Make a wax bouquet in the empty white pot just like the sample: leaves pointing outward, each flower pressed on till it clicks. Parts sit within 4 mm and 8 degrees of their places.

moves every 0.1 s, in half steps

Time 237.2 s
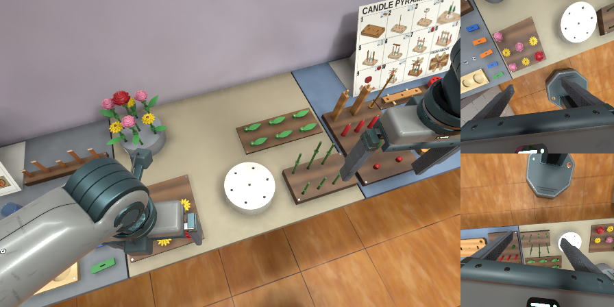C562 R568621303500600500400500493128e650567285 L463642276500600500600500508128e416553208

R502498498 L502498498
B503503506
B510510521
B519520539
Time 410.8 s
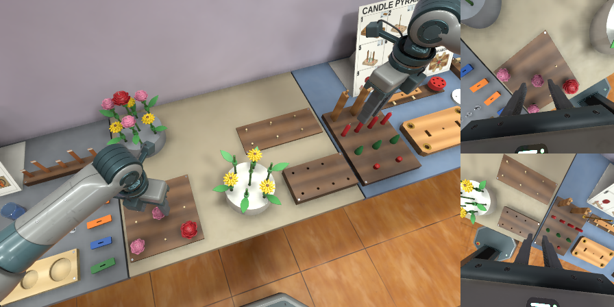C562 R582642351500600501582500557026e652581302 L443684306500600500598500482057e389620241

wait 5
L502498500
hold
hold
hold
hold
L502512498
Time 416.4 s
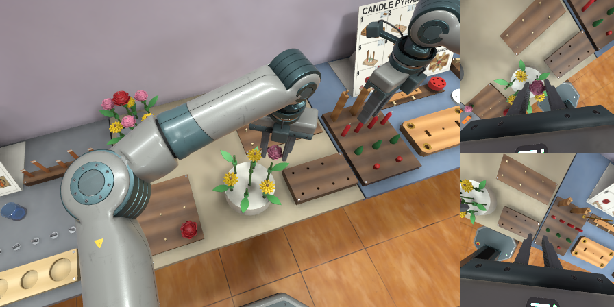C562 R582642351500600501582500557026e652580302 L524652331500600500597500477040e452595285

hold
L497500494
L497504492
L495508491
L494510489
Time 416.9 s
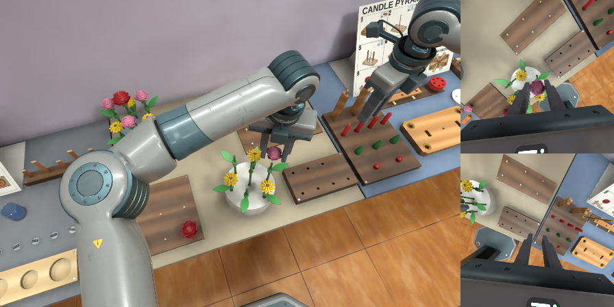C562 R582642351500600501582500557026e652580302 L523653330500600500597500477040e451595285

L496510488
L496510490
L497510492
L497512494
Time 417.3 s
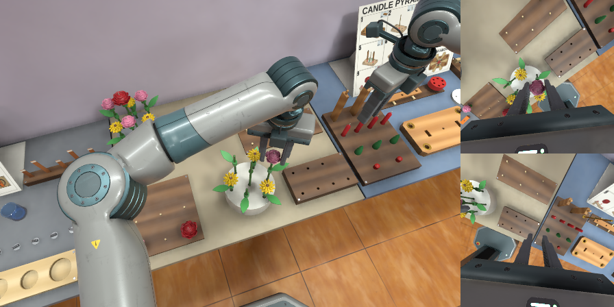C562 R582642351500600501582500557026e652580302 L523655329500600500597500477040e450597285

L497514494
L497514496
L497514496
L498512498
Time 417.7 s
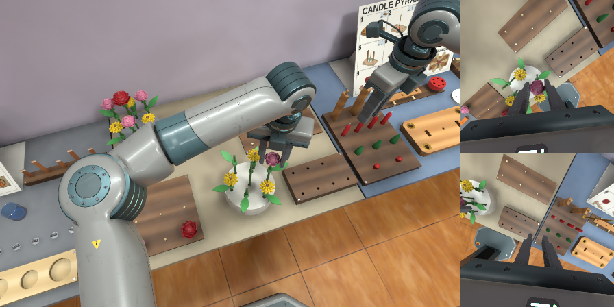C562 R582642351500600501582500557026e652580302 L523657329500600500597500477040e449598285

L497512496
L495514497
hold
L495502497
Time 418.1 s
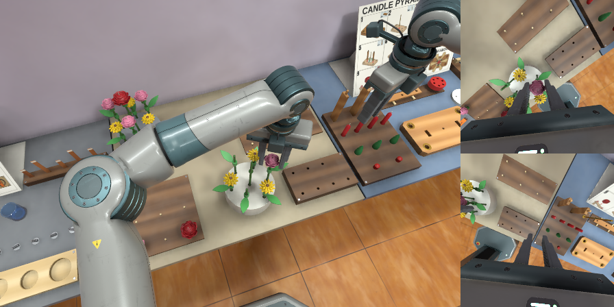C562 R582642351500600501582500557026e652580302 L522659329500600500597500477040e449599285

L498496498502500498500
L498492498
L498492498502500498500
L497494496
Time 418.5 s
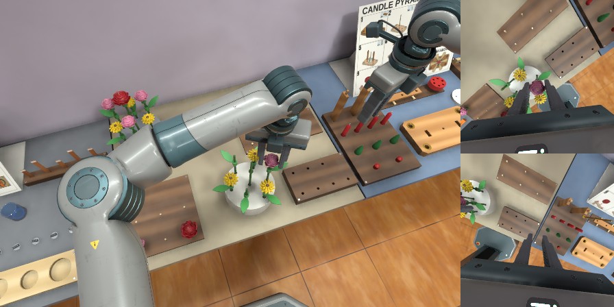C562 R582642351500600500582500557026e652580302 L522659329502600500597498477040e448600285

L499500496
L500504498
L500506498
hold
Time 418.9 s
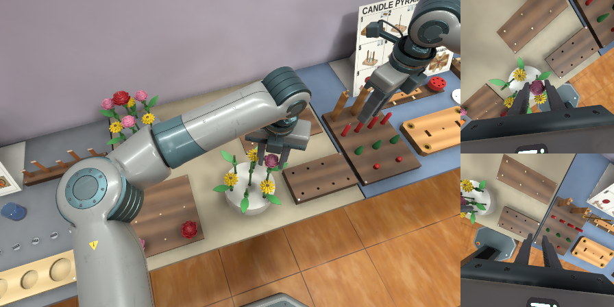C562 R582642351500600501582500557026e652580302 L522659328502600501597498477040e448600285

hold
L498502498500500500516
hold
hold
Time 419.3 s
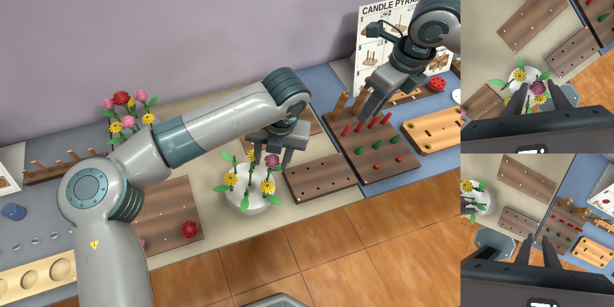C562 R582642351500600501582500557026e652580302 L522660329502600500597498477056e448600285

hold
L499494496
L499478496
L499458496e506474497
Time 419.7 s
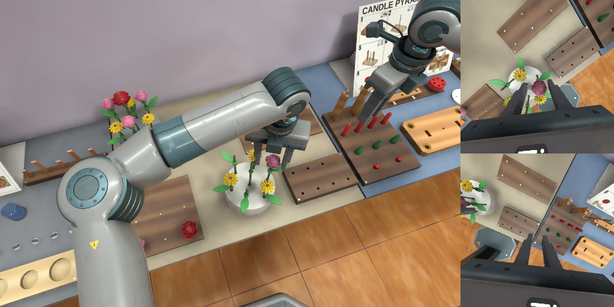C562 R582642351500600501582500557026e652580302 L522659329502600500597498477056e448600285

L495436497e505460493
L489426492
L465434481
L438456467
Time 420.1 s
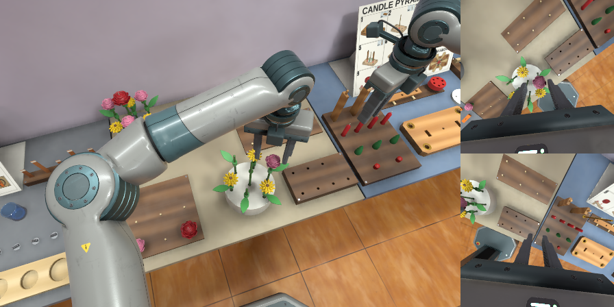C562 R582642351500600501582500557026e652580302 L521649328502600501597498477056e447593284

L404484452
L379510438500498500500
L368528431e371524441
L363540428498496500500e372528433
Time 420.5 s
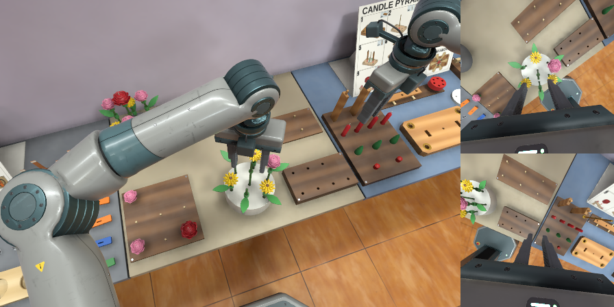C562 R582642351500600500582500557026e652580302 L504649320502600501597498477056e430594276

L363546428
L365552428498496502500
L366556430
L366558430498498502500
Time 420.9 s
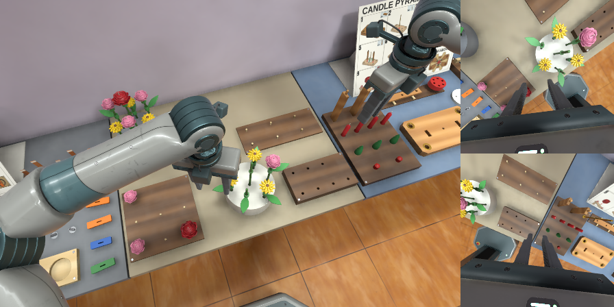C562 R582642351500600500582500557026e652580302 L483657309501600501598499479056e410600264

L366558430
L366560430498496502500
L368560431e408538387
L368560431
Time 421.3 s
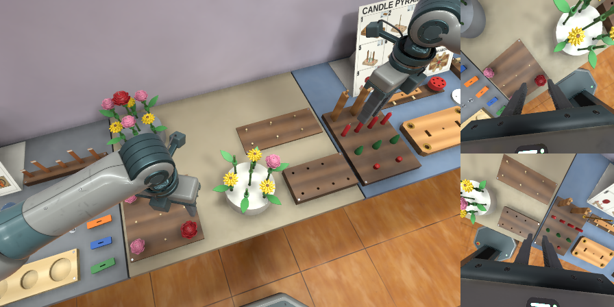C562 R582642351500600501582500557026e652580302 L462666299501600501598499481056e394607247

L370560431498498502500
L372562433498498500500
L383560437
L396556445
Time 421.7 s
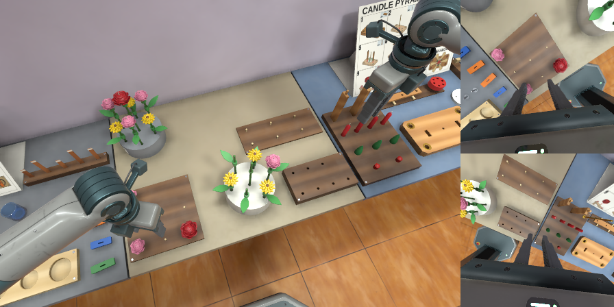C562 R582641351500600501582500557026e652580302 L442676289501600500598499482056e382613228

L425548459500498502500
L454538475
L478528487
L491520493
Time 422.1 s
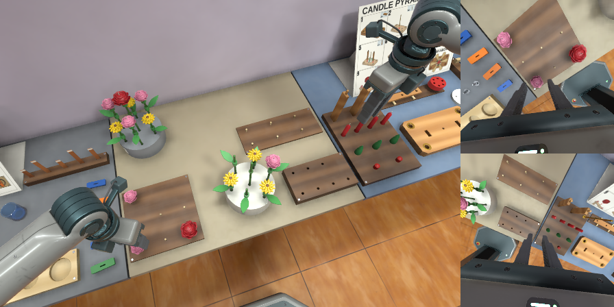C562 R582641351500600501582500557026e652580302 L432683284501600500598500482056e378617218

hold
hold
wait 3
L502498500
L504498501
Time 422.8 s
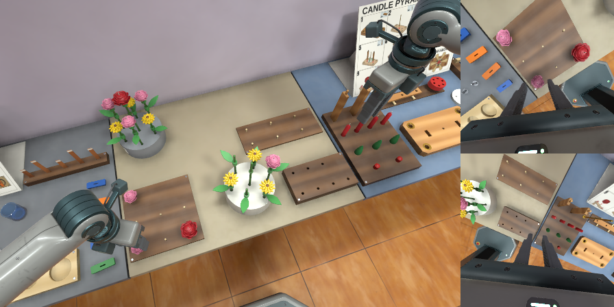C562 R582642351500600501582500557026e652580302 L432685284500600500598500482056e378618217

hold
hold
hold
hold
L502512498
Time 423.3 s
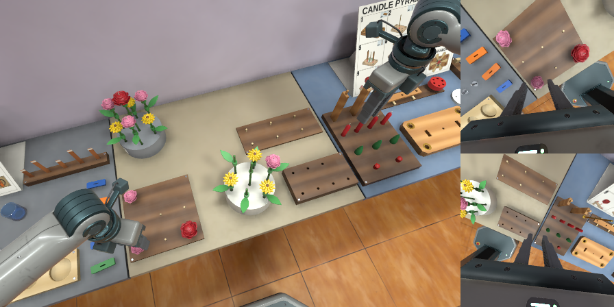C562 R582642351500600501582500557026e652580302 L432685284500600500598500482056e378618218

L501526496498500500500
L503542495
L501550496e500518502
L501548496e500514502
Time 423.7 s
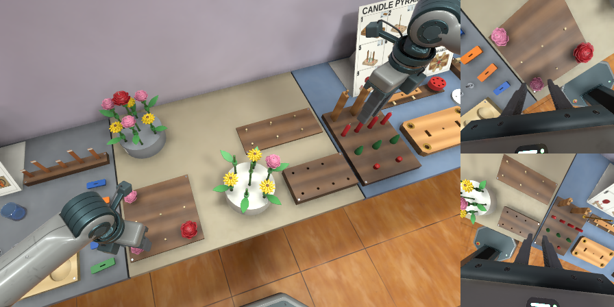C562 R582642351500600501582500557026e652580302 L432690284500600499598500482056e378620218

L501538496e500510502
L501526496e500514500
L502514498e500508502
hold
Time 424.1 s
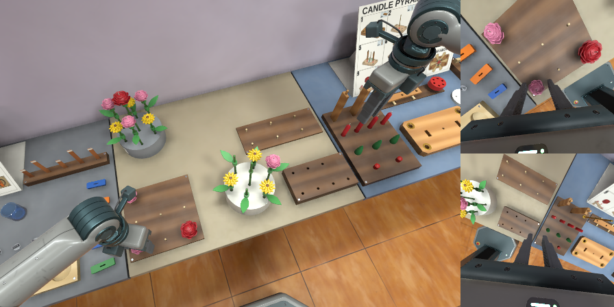C562 R582641351500600501582500557026e652580302 L432695283500600499598500482056e378622218

L500504498500500500477
hold
hold
hold
L502496500
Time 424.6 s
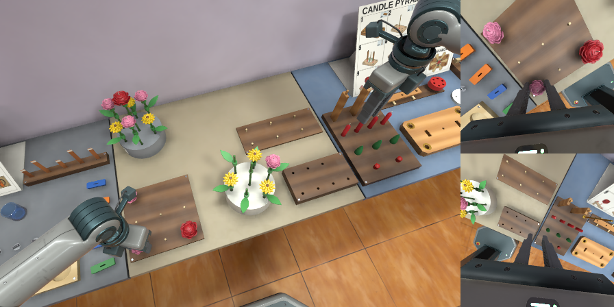C562 R582642351500600501582500557026e652580302 L432696283500600499598500482040e378622218

L502480500500500500492
L504460501
L520436513
L539422528
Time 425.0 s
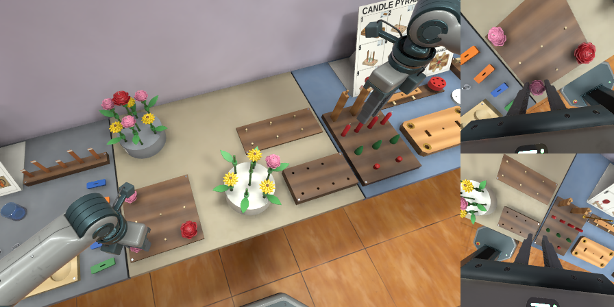C562 R582641351500600501582500557026e652580302 L434690284500600499598500483040e378620219

L567418552500502500500
L588420569
L604424581500504500500
L610428586e575460630
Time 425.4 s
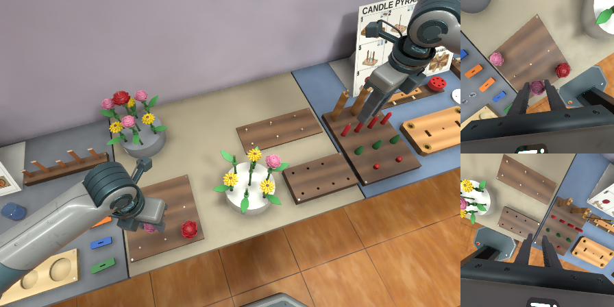C562 R582642351500600501582500557026e652580302 L447678295500600499598500481040e385615234

L613432588502504500500e580458623
L615434587502504500500e587456618
L615434587502504500500
L615434587
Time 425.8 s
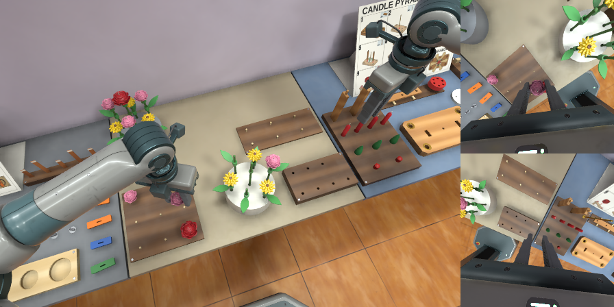C562 R582642351500600501582500557026e652580302 L465668309500600499598500479040e398608253

L613434590502504500500
L613434590
L613434588502504500500
L612436586e624460582
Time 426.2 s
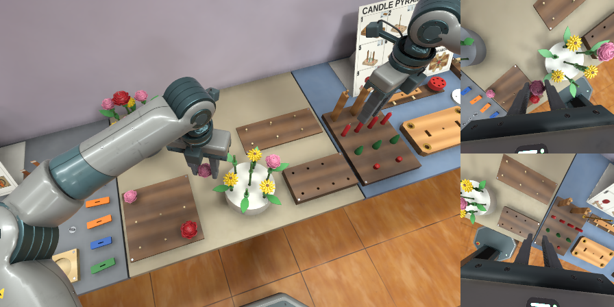C562 R582642351500600501582500557026e652580302 L482657324500600499597500477040e415602269

L606444581502504500500e620462570
L594456572
L571476554
L546492535
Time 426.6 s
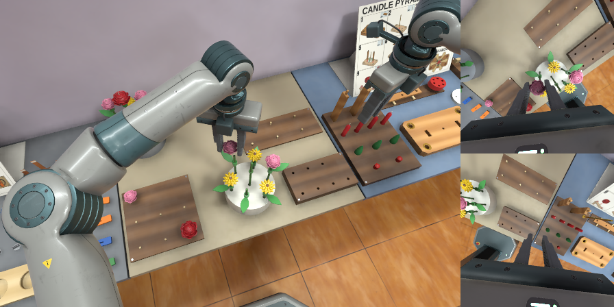C562 R582642351500600501582500557026e652580302 L497651335500600499597500476040e433596279

L523504519
L509510507
L502508502
hold
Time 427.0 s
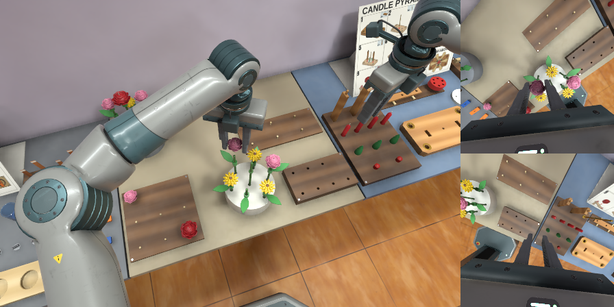C562 R582642351500600501582500557026e652580302 L499653337500600500597500476040e437597280

hold
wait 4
L497498496
L495498495
hold
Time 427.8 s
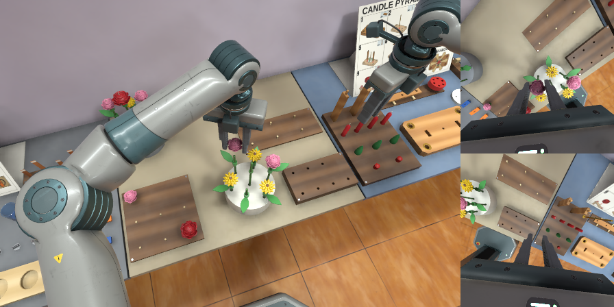C562 R582642351500600501582500557026e652580302 L499653337500600500597500476040e437597280

hold
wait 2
L499500496
L497504492
L496506490
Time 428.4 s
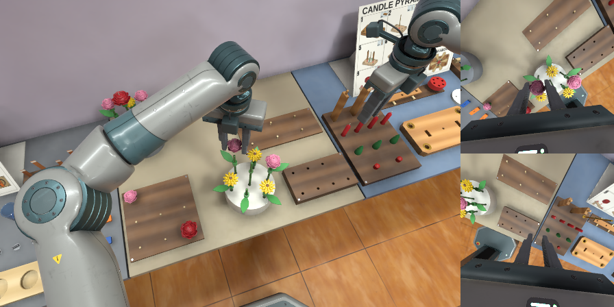C562 R582642351500600501582500557026e652580302 L499653336500600500597500476040e436597280

L496508488
L496510488
L496512490
L497512492
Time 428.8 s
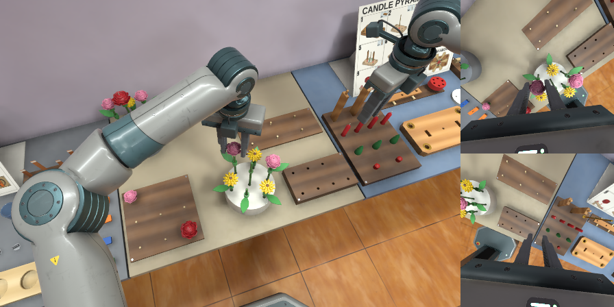C562 R582642351500600501582500557026e652580302 L498655335500600500597500476040e435599280

L499512494
L499512496
L499514496
L499514496
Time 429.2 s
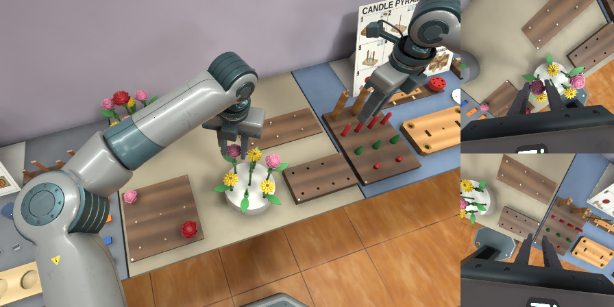C562 R582642351500600501582500557026e652580302 L498657335500600500597500476040e434600280

L499514496
L501512496
L503512493
hold
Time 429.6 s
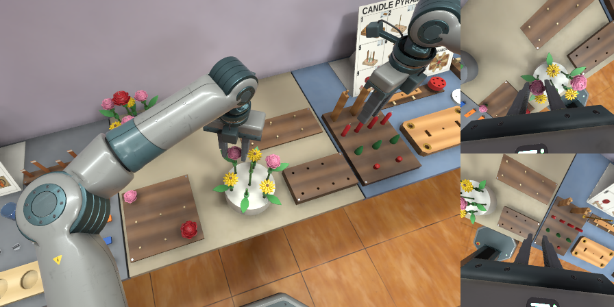C562 R582642351500600501582500557026e652580302 L499659334500600500597500476040e434601280

L501500494
L499496496502500502500
L498492498
L498492498503500504500
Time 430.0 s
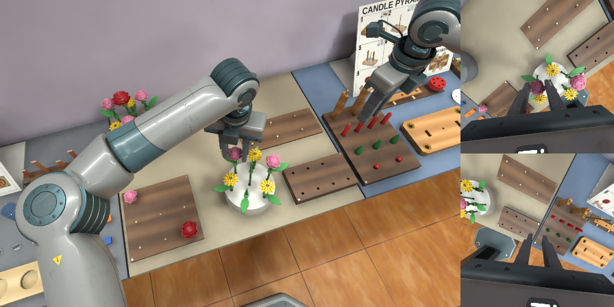C562 R582642351500600501582500557026e652580302 L499659334500600500597500476040e434601280

L498494498
L497498496
L497504496
hold
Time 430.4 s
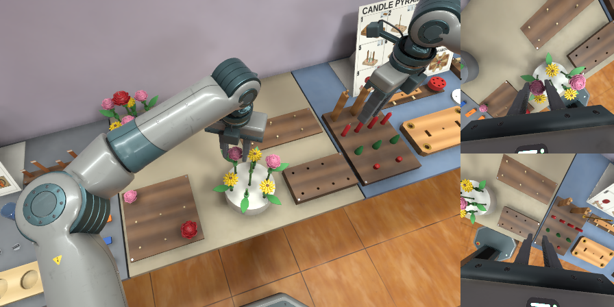C562 R582642351500600501582500557026e652580302 L499659334499600501597501476040e434601280

L498504498
hold
hold
L498500498500500502516
hold
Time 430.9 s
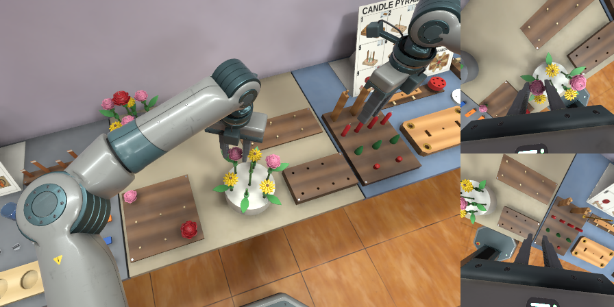C562 R582642351500600501582500557026e652580302 L499659334499600501597501476041e434601280

hold
hold
L499488496
L499472496
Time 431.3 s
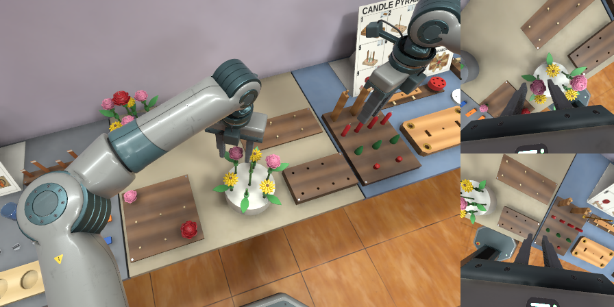C562 R582642351500600501582500557026e652580302 L499660334498600501597502476056e434601280

L497452496
L497434496e507460495
L485434494
L462450490
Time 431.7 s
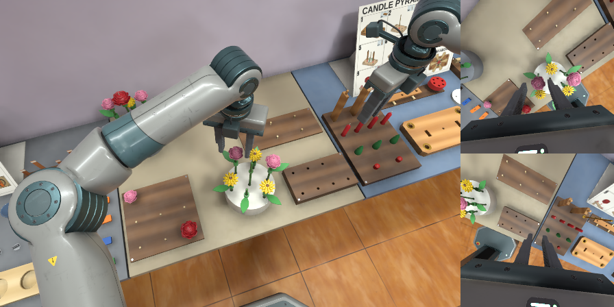C562 R582642351500600501582500557026e652580302 L499651334498600501597502476056e435596279

L431478484500498498500
L400506479
L377528475500496498500
L364542470
